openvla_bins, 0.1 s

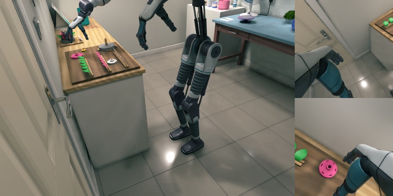R -544 -468 1578, 7 83 55, -92 27 -28, 106, tips 22 -6 154, 33 119 157, 9 123 154. L 46 -256 820, 34 70 62, 85 -51 12, 119, tips 22 14 152, 30 -130 154, 6 -130 154. Base. Camera 1398, -7 -83 -56

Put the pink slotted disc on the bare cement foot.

121 140 121 128 128 128 238 128 127 127 128 128 128 128 128 128 128 128 128 128 128 128 255 128 128 128 128 128 128 128 128 128 128 128 128
